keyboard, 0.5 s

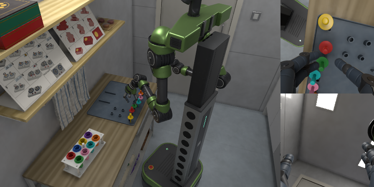R 222 770 1588, -15 -98 13, 76 -19 -62, 126, tips 0 -75 146, 12 74 147, -12 74 147. L -60 1188 1363, 0 100 0, -98 0 19, 28, tips 0 23 146, 12 -22 147, -12 -22 147. Base. Camera 2122, 1 63 78, 100 -1 0

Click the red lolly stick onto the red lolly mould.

L> f22 x1
